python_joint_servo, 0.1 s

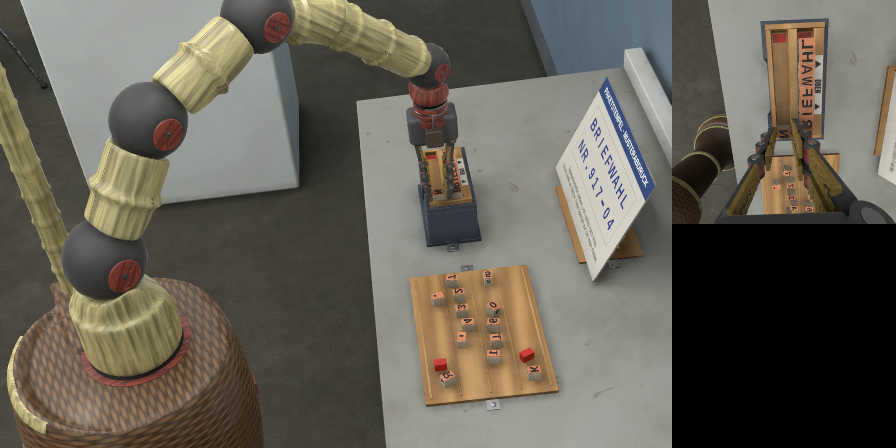R joints -16 36 25 72 0 47 128, 691 186 125, 0 -1 -100, 92 -38 1, 24. Torso joints 278. Camera 6 -1232 1385, 24 73 -64, 90 -41 -13
arm.servo_j([-0.276, 0.628, 0.429, 1.256, -0.008, 0.820, 2.242])
arm.gripper.move(0.024)
torso.move(0.278)

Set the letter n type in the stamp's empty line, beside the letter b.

arm.gripper.move(0.036)
